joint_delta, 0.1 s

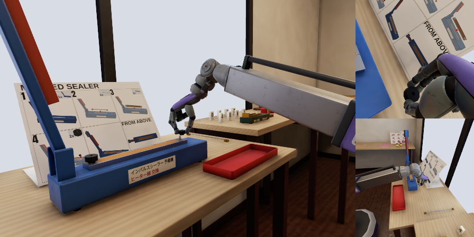R joints 6 108 296 24 -80 -40, 864 0 85, -1 0 -100, 81 59 -1, 19, tips 14 31 122, 24 65 123, 6 65 123, -8 28 64, -17 31 56. Torso joints 346. Base. Camera 275 528 236, 75 -65 -13, -66 -75 -4

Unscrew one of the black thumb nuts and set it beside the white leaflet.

R502470493463559557485t502520492i499489498m500489496r500500500l500500501
